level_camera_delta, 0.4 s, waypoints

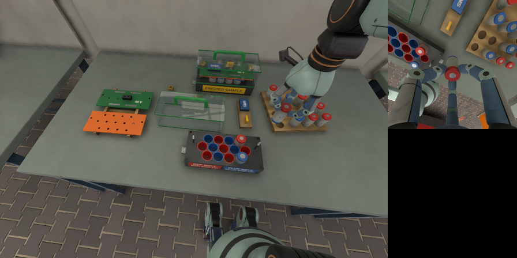R 272 359 286, 2 100 1, 100 -2 -6, 26, tips 0 -21 146, 19 10 146, -18 10 146. Base. Camera 1417, 0 86 51, 100 0 0

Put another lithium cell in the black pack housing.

R420513434499506501485t500514494i481489489m519490490 B500500500
